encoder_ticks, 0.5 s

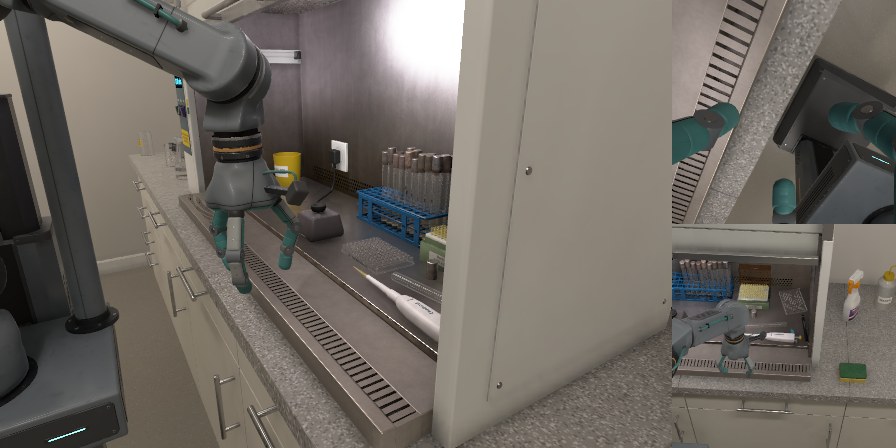R joints -61 13 103 -19 72 134, 268 380 85, 0 4 -100, -8 -100 -4, 69, tips 0 -43 147, 37 21 147, -37 21 147. Torso joints 419. Camera 777 222 323, -82 47 -32, 50 87 -1
1359,2199,3221,1834,2872,3577,69,0,-43,147,37,21,147,-37,21,147,419

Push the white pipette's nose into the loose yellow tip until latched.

done
